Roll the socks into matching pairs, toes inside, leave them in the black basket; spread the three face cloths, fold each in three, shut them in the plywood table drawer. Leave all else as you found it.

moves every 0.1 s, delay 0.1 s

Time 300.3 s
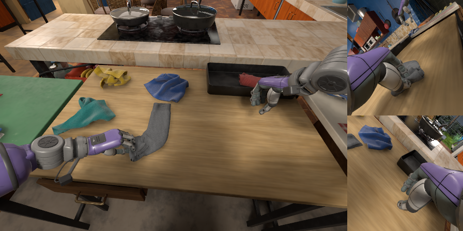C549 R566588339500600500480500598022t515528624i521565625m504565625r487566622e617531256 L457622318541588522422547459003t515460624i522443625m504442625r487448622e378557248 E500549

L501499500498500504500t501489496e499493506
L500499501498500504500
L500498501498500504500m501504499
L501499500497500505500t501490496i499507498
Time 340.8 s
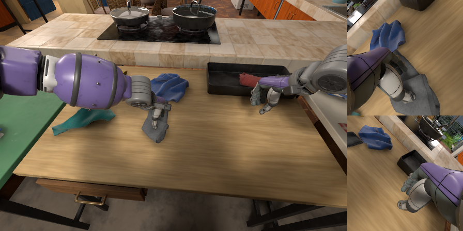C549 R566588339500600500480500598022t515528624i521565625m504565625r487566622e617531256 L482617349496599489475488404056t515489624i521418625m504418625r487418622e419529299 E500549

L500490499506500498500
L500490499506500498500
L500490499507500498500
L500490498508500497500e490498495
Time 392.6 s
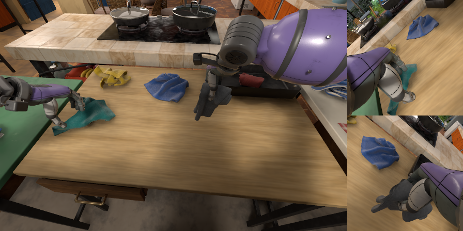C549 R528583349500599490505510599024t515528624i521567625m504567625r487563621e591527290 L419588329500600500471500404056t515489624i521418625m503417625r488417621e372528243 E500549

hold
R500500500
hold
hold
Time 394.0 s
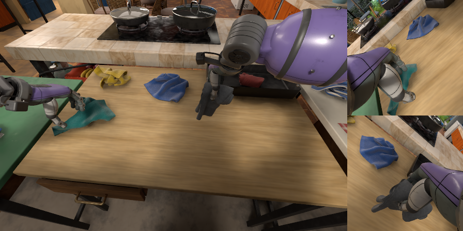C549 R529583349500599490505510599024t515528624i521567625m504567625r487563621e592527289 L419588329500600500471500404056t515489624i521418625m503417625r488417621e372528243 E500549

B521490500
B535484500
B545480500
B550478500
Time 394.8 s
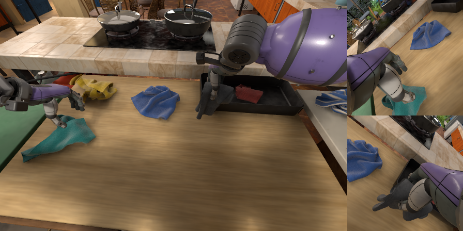C549 R529584349500599490505510599024t515528624i521567625m504567625r487563621e592527288 L418588329500600500471500404056t515489624i521418625m503417625r488417621e372528243 E500549

hold
hold
L499499498
hold
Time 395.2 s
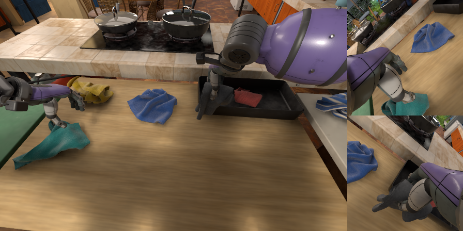C549 R529583349500599490505510599024t515528624i521567625m504567625r487563621e592527289 L419588329500600500471500404056t515489624i521418625m503417625r488417621e372528244 E500549

hold
hold
hold
hold
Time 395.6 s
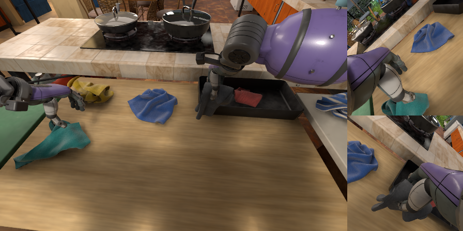C549 R529583349500599490505510599024t515528624i521567625m504567625r487563621e592527289 L419588329500600500471500404056t515489624i521418625m503417625r488417621e372528243 E500549

hold
hold
hold
hold
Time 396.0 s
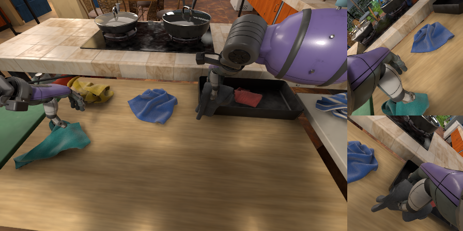C549 R529583349500599490505510599024t515528624i521567625m504567625r487563621e592527289 L419588329500600500471500404056t515489624i521418625m503417625r488417621e372528243 E500549

hold
hold
hold
hold
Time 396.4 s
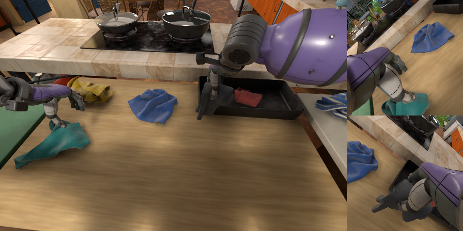C549 R529583349500599490505510599024t515528624i521567625m504567625r487563621e592527289 L419588329500600500471500404056t515489624i521418625m503417625r488417621e372528244 E500549

hold
R505499506
R509498513501500500500
R512498518
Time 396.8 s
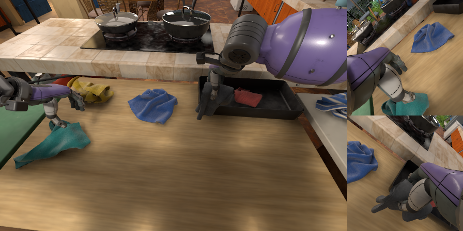C549 R530583351500600490505510599024t515528624i521567625m504567625r487563621e592527289 L419588329500600500471500404056t515489624i521418625m503417625r488417621e372528244 E500549

R514498520501500500500
R514498521
R515498523502500500500
R515499525
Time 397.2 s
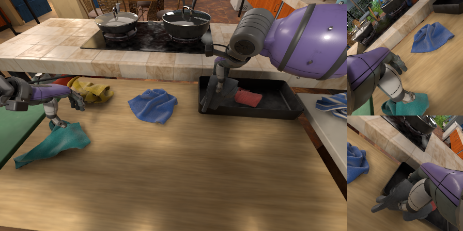C549 R536582360500600491505509599024t515528624i521567625m504567625r487563621e592528289 L419588329500600500471500404056t515489624i521418625m503417625r488417621e372528244 E500549

R516499526502501500500
R515499527
R513499527502500500500
R513500527
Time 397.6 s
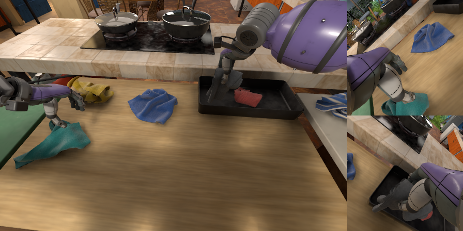C549 R542582370499600493506507600024t515528624i521567625m504567625r487563621e589528291 L419588329500600500471500404056t515489624i521418625m503417625r488417621e372528244 E500549

R512501526502500499500
R511504526
R510508524502501500500
R508513523503501500500
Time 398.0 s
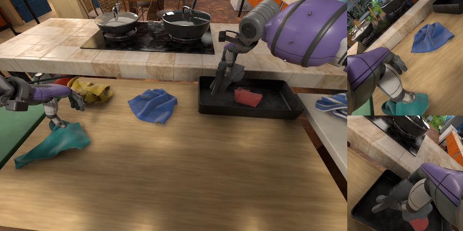C549 R547583382500600495506505600024t515528624i521567625m504567625r487563621e584530294 L419588329500600500471500404056t515489624i521418625m503417625r488417621e372528244 E500549

R507516522503500500500
R507517521
R506516519502500499500
R504515516
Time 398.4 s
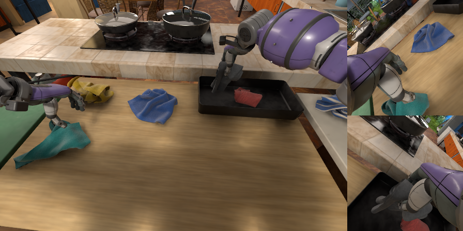C549 R551589392500600498506502600024t515528624i521567625m504567625r487563621e576534298 L419588329500600500471500404056t515489624i521418625m503417625r488417621e372528244 E500549

R503512512502500500500
R502508507
hold
hold
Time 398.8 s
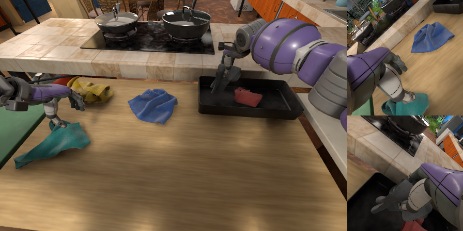C549 R552594397500600500506500600024t515528624i521567625m504567625r487563621e569538300 L419588329500600500471500404056t515489624i521418625m503417625r488417621e372528244 E500549

hold
hold
hold
hold
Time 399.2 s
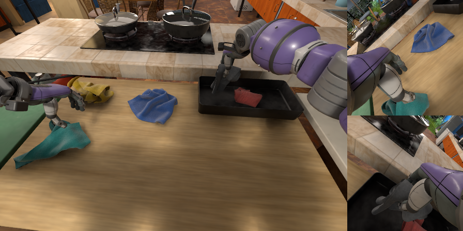C549 R552594397500600500506500600024t515528624i521567625m504567625r487563621e569538300 L419588329500600500471500404056t515489624i521418625m503417625r488417621e372528244 E500549

hold
hold
hold
hold
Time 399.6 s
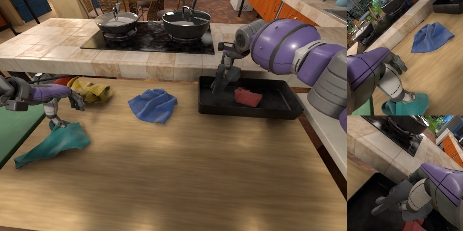C549 R552594397500600500506500600024t515528624i521567625m504567625r487563621e569538300 L419588329500600500471500404056t515489624i521418625m503417625r488417621e372528244 E500549

hold
hold
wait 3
R500503501
R500505502
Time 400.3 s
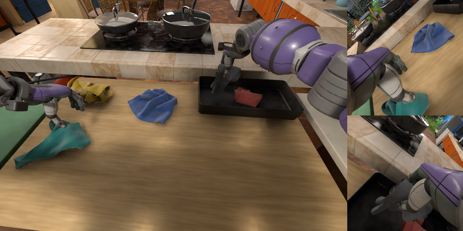C549 R552595397500600500506500600024t515528624i521567625m504567625r487563621e569538300 L419588329500600500471500404056t515489624i521418625m503417625r488417621e372528244 E500549

R499507502
R500507502
R500508502
R500508502
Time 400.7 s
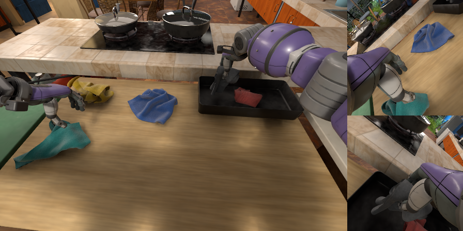C549 R552598398500600500506500600024t515528624i521567625m504567625r487563621e566540301 L419588329500600500471500404056t515489624i521418625m503417625r488417621e372528244 E500549

R500508501
R500508501
R500508501
R500508500
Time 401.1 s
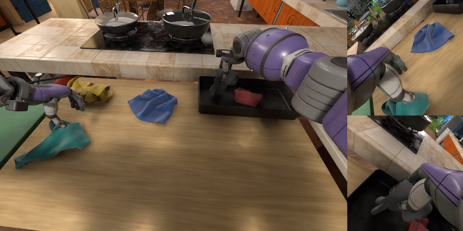C549 R552601399500600500506500600024t515528624i521567625m504567625r487563621e564541301 L419588329500600500471500404056t515489624i521418625m503417625r488417621e372528244 E500549

R500507500
R500506499
R498506496499500500500
R498505493498500500500
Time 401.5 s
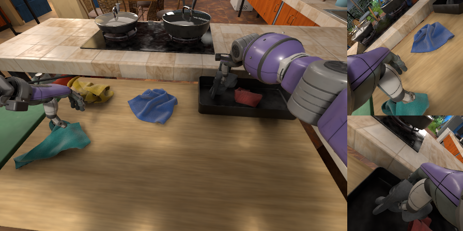C549 R552604398500600500506500600024t515528624i521567625m504567625r487563621e563543301 L419588329500600500471500404056t515489624i521418625m503417625r488417621e372528244 E500549

R498505491497500500500
R497504489
R496505489498500500500
R497505489497500500500
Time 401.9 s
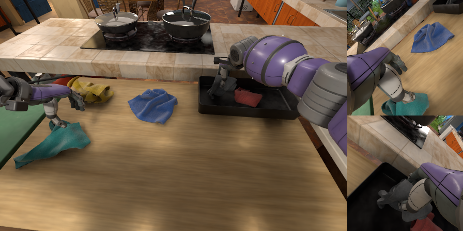C549 R551607394500600497506503600024t515528624i521567625m504567625r487563621e567543300 L419588329500600500471500404056t515489624i521418625m503417625r488417621e372528244 E500549

R497506490496500500500
R496507490496500500500
R496508490496500501500
R497507491496500501500
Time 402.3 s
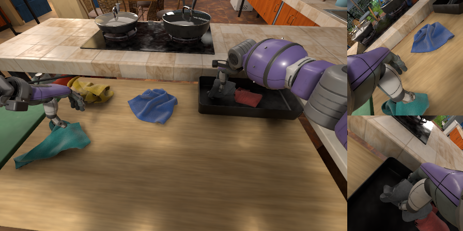C549 R549609389500600491506509599024t515528624i521567625m504567625r487563621e570543299 L419588329500600500471500404056t515489624i521418625m503417625r488417621e372528244 E500549

R497506492497500500500
R497506493497500500500
R498506494496500500500
R498505495496500500500
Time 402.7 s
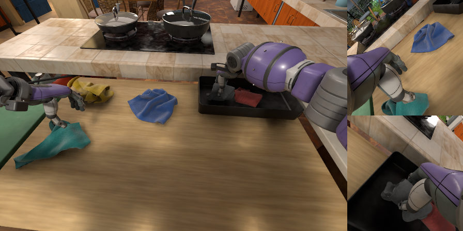C549 R548613385499599485506515599024t515528624i521567625m504567625r487563621e570545299 L419588329500600500471500404056t515489624i521418625m503417625r488417621e372528244 E500549

R498505495496500500500
R498505496496500500500
R498504496496500500500
R498504496496500501500
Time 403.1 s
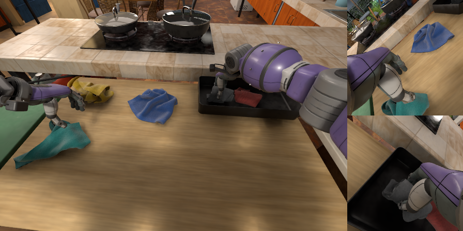C549 R547614384499598480506520598024t515528624i521567625m504567625r487563621e569545299 L419588329500600500471500404056t515489624i521418625m503417625r488417621e372528244 E500549

R499504497497500501500
R499503497497500500500
R498502497496500500500
R499503498497500500500
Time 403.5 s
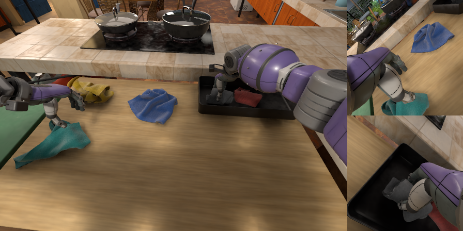C549 R546616382498597475506525597024t515528624i521567625m504567625r487563621e567546300 L419588329500600500471500404056t515489624i521418625m503417625r488417621e372528244 E500549

R500503498497500500500
R499502498497500500500
R499502499497500500500
R500502499497500500500
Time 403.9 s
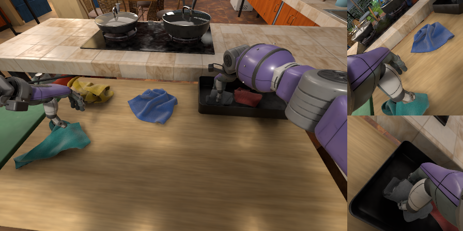C549 R546617381498596471506529595024t515528624i521567625m504567625r487563621e563546301 L419588329500600500471500404056t515489624i521418625m503417625r488417621e372528244 E500549

R499502499
R500502499498500500500
R500501500498500500500
R500501501498500500500
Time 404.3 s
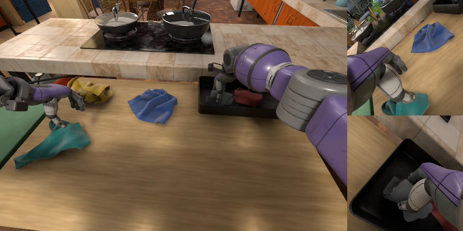C549 R546617380498595467506533594024t515528624i521567625m504567625r487563621e559547301 L419588329500600500471500404056t515489624i521418625m503417625r488417621e372528244 E500549

R500501500
hold
hold
hold
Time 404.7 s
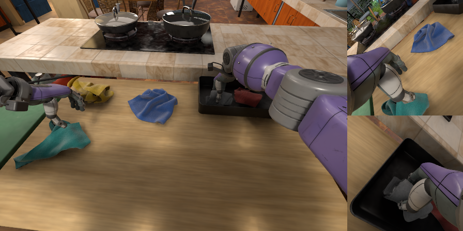C549 R546618380498594466506534594024t515528624i521567625m504566625r487563621e556547302 L419588330500600500471500404056t515489624i521418625m503417625r488417621e372528244 E500549

R501499502503500500500t500500501i500501500m500501500
R501499502505500500500t500492502i500508501m500508501r500508502
R500499501506500500500t500478502i500522502m500521502r500525502
R500500500505500500500t500470500i500529500m500527501r501531501
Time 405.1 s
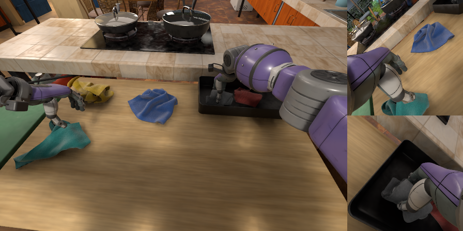C549 R546617381498596471506529595033t515523625i521572626m504571626r487568623e561547301 L419588329500600500471500404056t515489624i521418625m503417625r488417621e372528244 E500549

R500500501504500500500t500475498i500522498m500522499
R499500501503500500500t500486498i500513498m500517498r500515498
R500500501503500500500i500507498m500511498
R500500502503500500500i500505499m500504500
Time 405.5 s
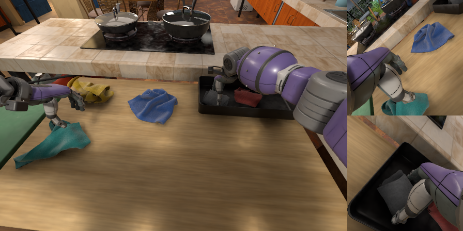C549 R546617382499597477506523597089t515495624i521599625m504599625r488598622e567547300 L419588329500600500471500404056t515489624i521418625m503417625r488417621e372528244 E500549

R500500502503500500500i500501500m500499500
Ri500498500
R501500501502500500500i500497501m500498500
R500500502
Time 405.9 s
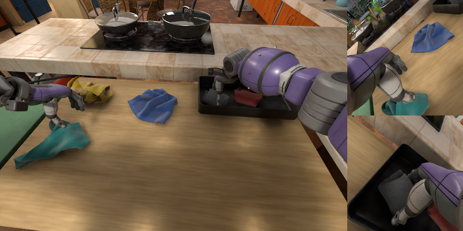C549 R546617382499598480506520598091t515494624i521600625m504600625r487600622e569547299 L419588329500600500471500404056t515489624i521418625m503417625r488417621e372528244 E500549

R500500502502500500500
R499500502502500500500
R500500502
R500500502501500500500
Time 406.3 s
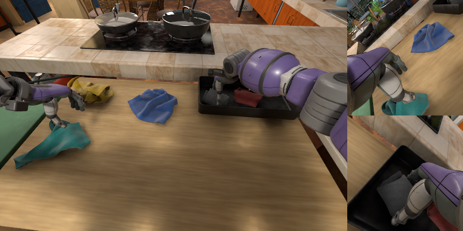C549 R546617383499599483506517598090t515494624i521599626m504599625r487600622e570547299 L419588329500600500471500404056t515489624i521418625m503417625r488417621e372528244 E500549

R500500502502500500500
hold
R501500501501500500500
R501500502501500500500
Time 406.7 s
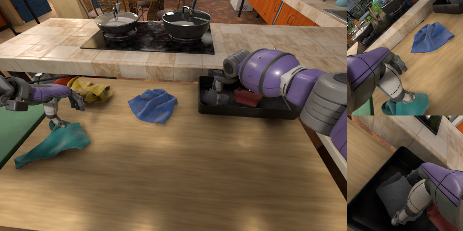C549 R546617384499599485506515599090t515494624i521599626m504599625r487600622e570547299 L419588329500600500471500404056t515489624i521418625m503417625r488417621e372528244 E500549

R500500502501500500500
R500500502501500500500
R500500502
R500500502501500500500
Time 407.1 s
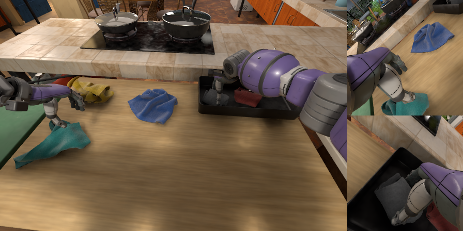C549 R547617385499599487506513599090t515494624i521599626m504599625r487600622e570547299 L419588329500600500471500404056t515489624i521418625m503417625r488417621e372528244 E500549

hold
hold
hold
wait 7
R500494500501500499500
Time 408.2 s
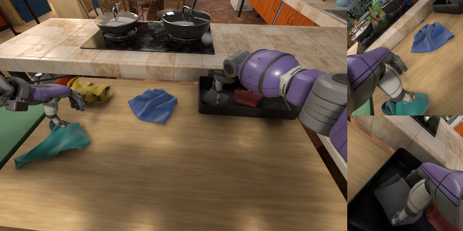C549 R546617386499599487506513599090t515494624i521599626m504599625r487600622e569547299 L419588329500600500471500404056t515489624i521418625m503417625r488417621e372528244 E500549

R500486499502500499500
R500481499502500500500
R501480500502500500500
R500480500502499500500
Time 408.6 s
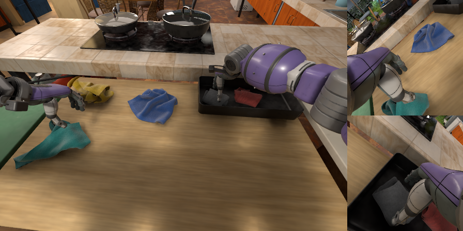C549 R546611385500600490506510599090t515494624i521599626m504599625r487600622e573544298 L419588330500600500471500404056t515489624i521418625m503417625r488417621e372528244 E500549

R500478500503500500500
R500478499503500500500
R500479498503500500500
R502481496
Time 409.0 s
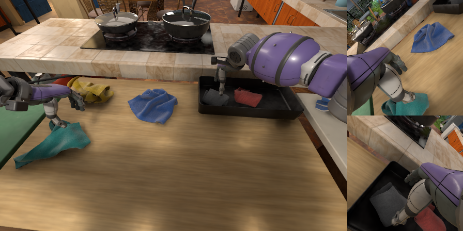C549 R546601385500600495506505600090t515494624i521599626m504599625r487600622e578539297 L419588329500600500471500404056t515489624i521418625m503417625r488417621e372528244 E500549

R504480492502500500500
R508481484502500500500
R511481478502500500500e529486483
R513484474501500500500
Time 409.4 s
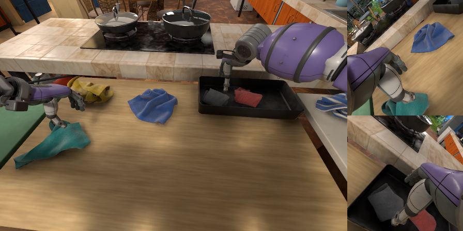C549 R549593380500600498506502600090t515494624i521599626m504599625r487600622e585535293 L419588329500600500471500404056t515489624i521418625m503417625r488417621e372528243 E500549

R513487474501500500500
R512492475501500500500
R511494476
R512496477
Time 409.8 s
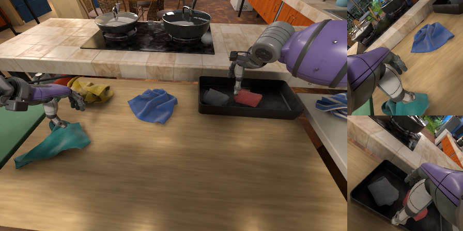C549 R555588368500600501506499600090t515494624i521599626m504599625r487600622e599531283 L419588329500600500471500404056t515489624i521418625m503417625r488417621e372528244 E500549

R512497478
R511497478
R511498478
R510498479
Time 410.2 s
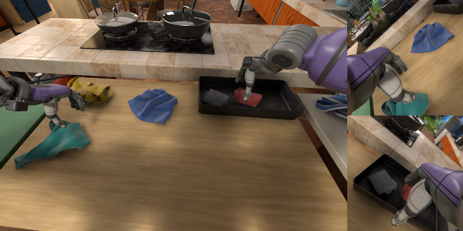C549 R559587359500600501506499600090t515494624i521599626m504599625r487600622e605531277 L419588329500600500471500404056t515489624i521418625m503417625r488417621e372528243 E500549

R510499480
R510499481
R509499482
R508499484
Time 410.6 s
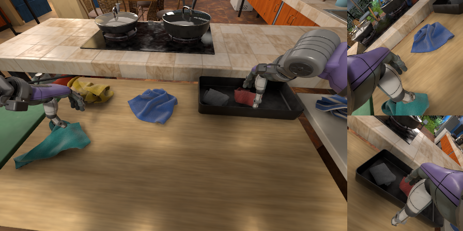C549 R564586351500600501506499600090t515494624i521599626m504599625r487600622e611530269 L419588329500600500471500404056t515489624i521418625m503417625r488417621e372528244 E500549

R506500487
R503500493
hold
R500500500
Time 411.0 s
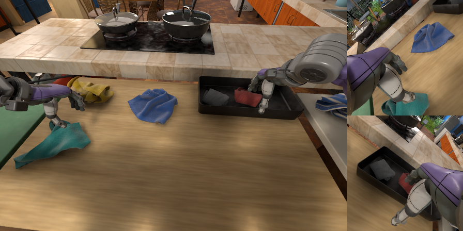C549 R566586346500600500506500600090t515494624i521599626m504599625r487600622e614530264 L419588329500600500471500404056t515489624i521418625m503417625r488417621e372528244 E500549

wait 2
B499502500
B498506500
R499500500 B498511500
B497515500
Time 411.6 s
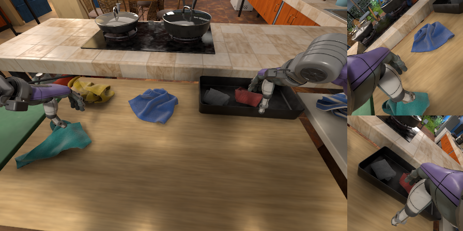C549 R566586346500600500506500600090t515494624i521599626m504599625r487600622e614530264 L418588329500600500471500404056t515489624i521418625m503417625r488417621e372528244 E500549

B496520500
B496523500
B495526500
B494529500
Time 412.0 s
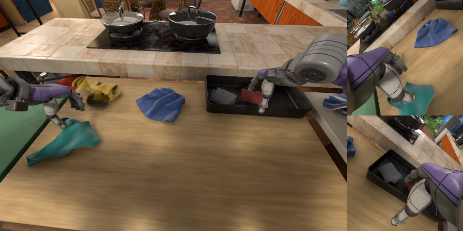C549 R566586346500600500506500600090t515494624i521599626m504599625r487600622e615530264 L419588329500600500471500404056t515489624i521418625m503417625r488417621e373528244 E500549

B494532500
B494534500
B493536500
B493537500
